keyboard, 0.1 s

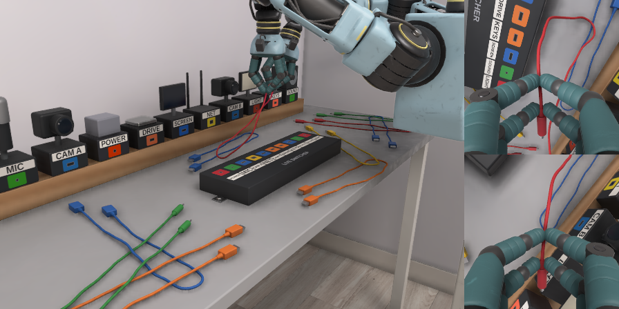R 125 218 1292, -30 93 -23, -95 -32 -6, 0, tips 19 -3 129, 19 10 130, -19 9 130, -19 -8 129. L 90 195 1112, 1 100 0, -95 1 32, 0, tips 19 4 130, 19 -9 129, -19 -9 129, -19 9 129. Base. Camera 369, 0 32 95, 100 0 0

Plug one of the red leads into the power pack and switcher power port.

R> a3 r11 s4 i4 q8 j5 L> a7 r13 s1 q5
